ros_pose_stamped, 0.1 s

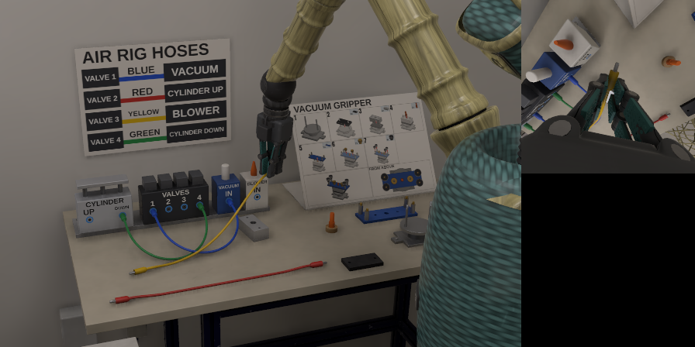R 580 -623 1017, 8 -7 -99, -87 48 -10, 12. Camera 243 1122 1745, 19 -90 -39, -98 -21 0
pose: {position: {x: 0.5796, y: -0.6227, z: 1.0170}, orientation: {x: -0.509, y: 0.859, z: -0.050, w: 0.018}}
gripper: {position: 0.0124}

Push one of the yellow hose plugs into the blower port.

pose: {position: {x: 0.5904, y: -0.6166, z: 0.9786}, orientation: {x: -0.593, y: 0.804, z: -0.030, w: 0.013}}
gripper: {position: 0.0005}
